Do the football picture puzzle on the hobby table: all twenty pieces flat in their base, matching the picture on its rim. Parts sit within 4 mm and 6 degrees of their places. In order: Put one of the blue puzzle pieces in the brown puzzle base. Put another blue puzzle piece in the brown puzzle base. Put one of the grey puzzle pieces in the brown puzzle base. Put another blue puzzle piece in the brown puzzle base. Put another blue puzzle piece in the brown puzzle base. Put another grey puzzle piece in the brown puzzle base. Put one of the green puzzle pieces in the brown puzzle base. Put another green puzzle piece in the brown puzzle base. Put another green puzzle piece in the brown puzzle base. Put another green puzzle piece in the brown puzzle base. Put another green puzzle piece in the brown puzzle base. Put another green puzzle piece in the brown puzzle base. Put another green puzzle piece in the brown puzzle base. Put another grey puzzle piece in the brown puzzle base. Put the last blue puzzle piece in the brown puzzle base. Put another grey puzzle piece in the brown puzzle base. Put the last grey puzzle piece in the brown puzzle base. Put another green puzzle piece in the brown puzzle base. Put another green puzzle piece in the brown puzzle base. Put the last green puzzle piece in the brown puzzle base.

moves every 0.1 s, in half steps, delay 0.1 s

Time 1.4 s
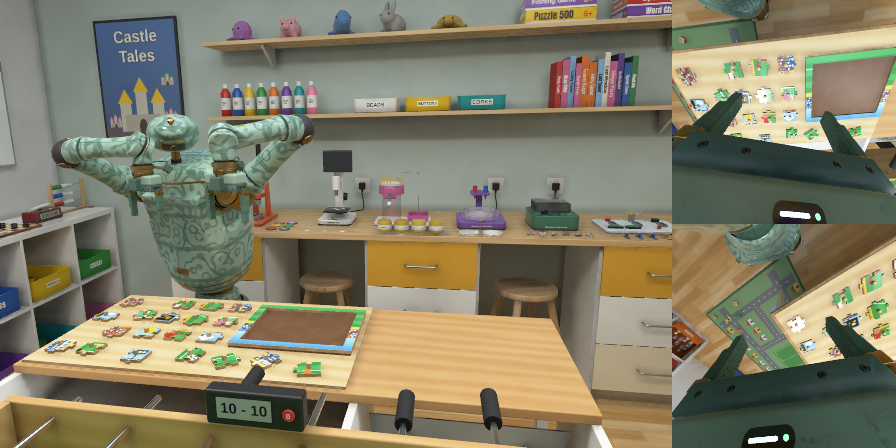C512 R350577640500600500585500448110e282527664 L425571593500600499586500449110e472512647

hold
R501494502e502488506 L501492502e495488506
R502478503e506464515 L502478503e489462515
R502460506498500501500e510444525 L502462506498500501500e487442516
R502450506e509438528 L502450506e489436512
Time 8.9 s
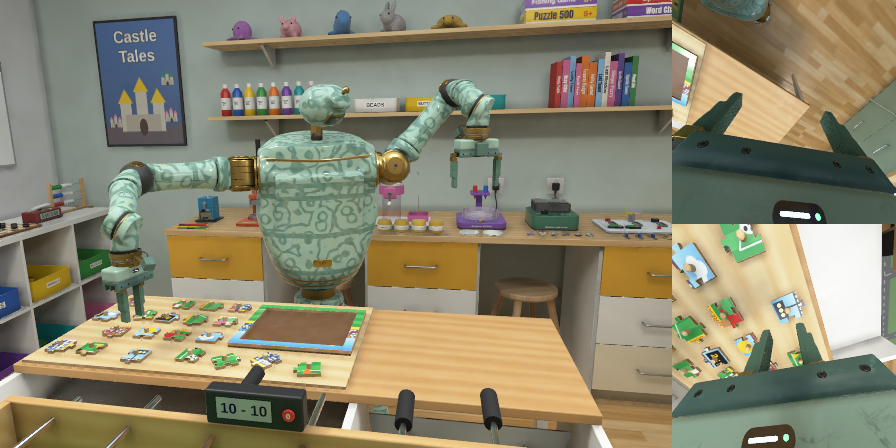C512 R377615528500600500462499408034e362541597 L597553602500600500599500515110e596487673

R503520498500488500500
R507536495500480500500
R505536494500480500500
R505526497500482500500
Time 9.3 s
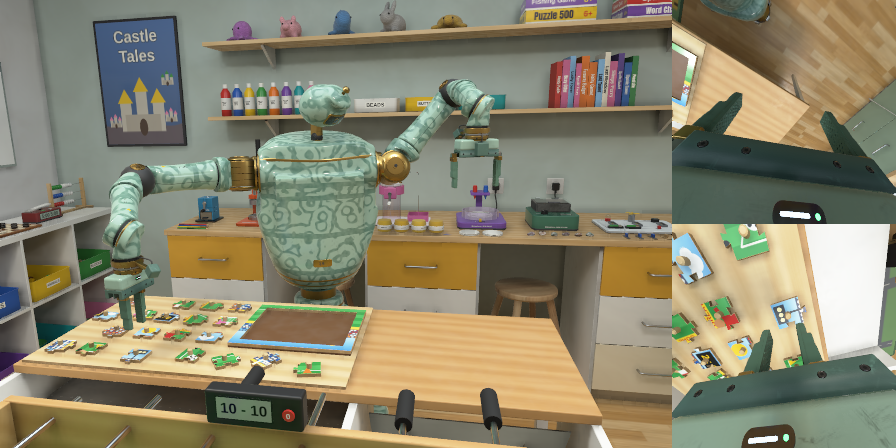C512 R378621528500600500471500404034e363543595 L597553602500600500599500515110e596487673

R503518498
R502510499498496501500
R500504500
hold
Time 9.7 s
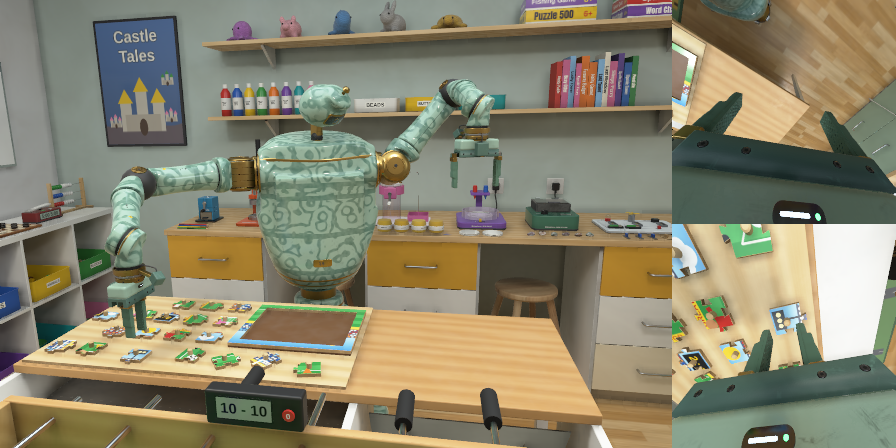C512 R379624527499600500478499402034e364545593 L597553602500600500599500515110e596487673

hold
hold
R496518498
R491536494
R492542496
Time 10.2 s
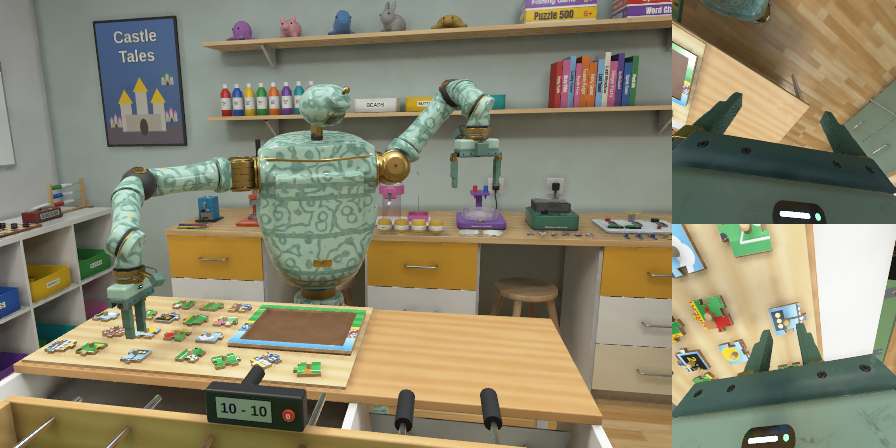C512 R378626527499600499478499402034e365545593 L597553602500600500599500515110e596487673

R497540500
R501532502
R501522502
R500510500
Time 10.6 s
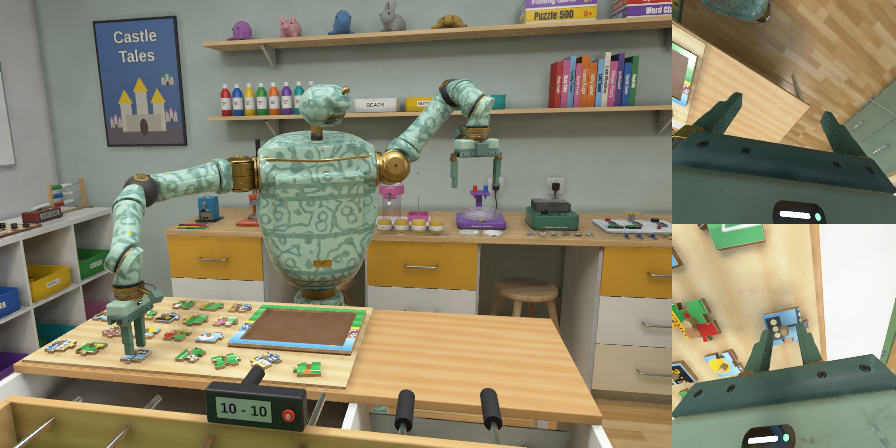C512 R377635526499600500478500402034e367549591 L597553602500600500599500515110e596487673

hold
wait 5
R498498501
hold
R500498500
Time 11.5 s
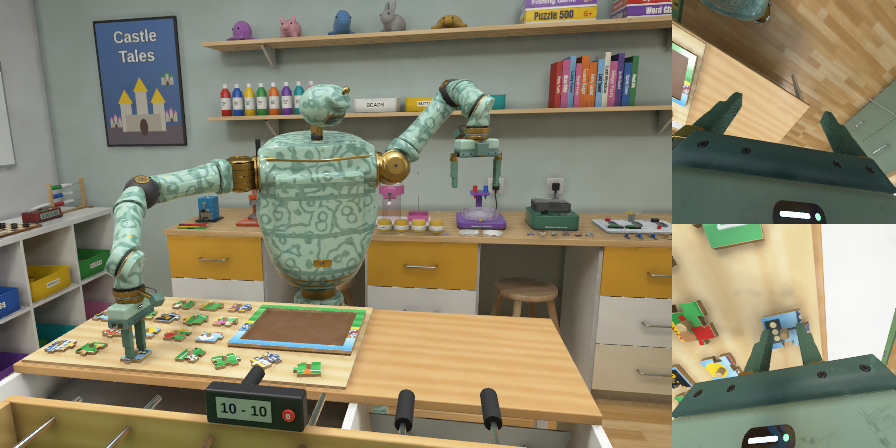C512 R377636526499600499478499402034e367550591 L597553602500600500599500515110e596487673

hold
R500498500502500499466
hold
R501500502
